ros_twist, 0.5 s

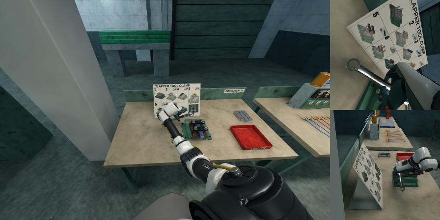R 530 -476 957, -22 -37 -90, 85 -53 1, 6, tips 17 31 107, 18 60 108, 6 45 63, -10 42 57, -22 42 52. Base. Camera 64 -50 1568, 64 -41 -65, -53 -85 0

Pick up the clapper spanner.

twist: {linear: {x: 0.009, y: 0.006, z: -0.044}, angular: {x: -0.02, y: 0.02, z: 0.01}}
gripper: {position: 0.000}
thumb: {thumb_x: 0.000, thumb_y: 0.000, thumb_z: 0.000}
index: {index_x: 0.000, index_y: 0.000, index_z: 0.000}
middle: {middle_x: 0.000, middle_y: 0.000, middle_z: 0.000}
ring: {ring_x: 0.000, ring_y: 0.000, ring_z: 0.000}
little: {little_x: 0.000, little_y: 0.000, little_z: 0.000}
cmd_vel: {linear: {x: 0.000, y: 0.000}, angular: {z: 0.000}}
